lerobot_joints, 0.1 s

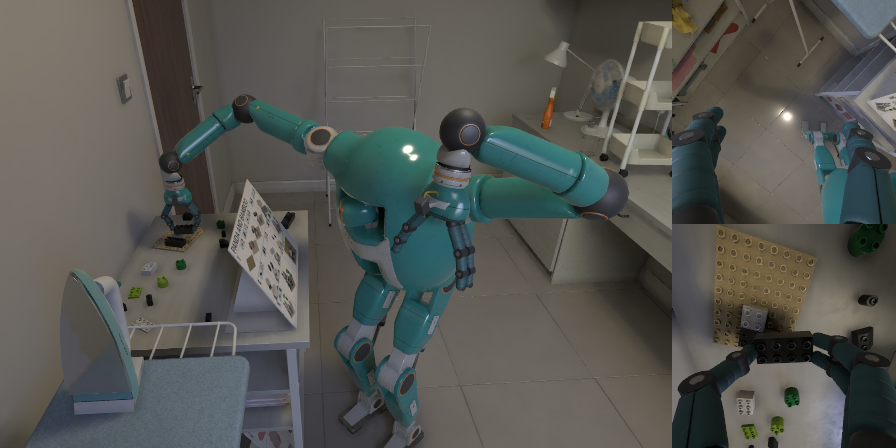R joints 83 106 -94 84 -68 61 28, 391 -615 826, 0 1 -100, -79 61 0, 58, tips 0 -38 145, 12 37 147, -12 37 147. L joints 86 114 -27 117 -61 103 -52, 359 379 1152, 22 0 -97, 0 -100 0, 126, tips 0 75 145, 12 -74 147, -12 -74 147. Torso joints 426. Base. Camera 939 771 1618, -59 -64 -49, -74 68 -1
{"right_j1.pos": 83.1, "right_j2.pos": 105.9, "right_j3.pos": -94.2, "right_j4.pos": 83.7, "right_j5.pos": -67.8, "right_j6.pos": 60.7, "right_j7.pos": 28.3, "right_grip.pos": 46, "right_thumb_x.pos": 0.0, "right_thumb_y.pos": -37.5, "right_thumb_z.pos": 145.3, "right_index_x.pos": 11.5, "right_index_y.pos": 37.2, "right_index_z.pos": 146.5, "right_middle_x.pos": -11.5, "right_middle_y.pos": 37.1, "right_middle_z.pos": 146.6, "left_j1.pos": 85.9, "left_j2.pos": 114.4, "left_j3.pos": -27.4, "left_j4.pos": 117.0, "left_j5.pos": -61.2, "left_j6.pos": 102.6, "left_j7.pos": -51.8, "left_grip.pos": 100, "left_thumb_x.pos": 0.0, "left_thumb_y.pos": 75.1, "left_thumb_z.pos": 145.4, "left_index_x.pos": 11.5, "left_index_y.pos": -74.1, "left_index_z.pos": 146.5, "left_middle_x.pos": -11.5, "left_middle_y.pos": -74.1, "left_middle_z.pos": 146.5, "t1.pos": 426.5, "forward.pos": 0.0, "left.pos": 0.0, "turn_left.pos": 0.0}

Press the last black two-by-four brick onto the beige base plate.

{"right_j1.pos": 80.1, "right_j2.pos": 105.5, "right_j3.pos": -95.3, "right_j4.pos": 76.9, "right_j5.pos": -62.8, "right_j6.pos": 59.5, "right_j7.pos": 33.5, "right_grip.pos": 34, "right_thumb_x.pos": 0.0, "right_thumb_y.pos": -11.9, "right_thumb_z.pos": 139.3, "right_index_x.pos": 11.5, "right_index_y.pos": 16.5, "right_index_z.pos": 142.6, "right_middle_x.pos": -11.5, "right_middle_y.pos": 16.5, "right_middle_z.pos": 142.7, "left_j1.pos": 85.9, "left_j2.pos": 114.4, "left_j3.pos": -27.4, "left_j4.pos": 116.9, "left_j5.pos": -61.3, "left_j6.pos": 102.6, "left_j7.pos": -51.8, "left_grip.pos": 100, "left_thumb_x.pos": 0.0, "left_thumb_y.pos": 75.1, "left_thumb_z.pos": 145.4, "left_index_x.pos": 11.5, "left_index_y.pos": -74.1, "left_index_z.pos": 146.5, "left_middle_x.pos": -11.5, "left_middle_y.pos": -74.1, "left_middle_z.pos": 146.5, "t1.pos": 426.5, "forward.pos": -0.2, "left.pos": 0.0, "turn_left.pos": 0.0}
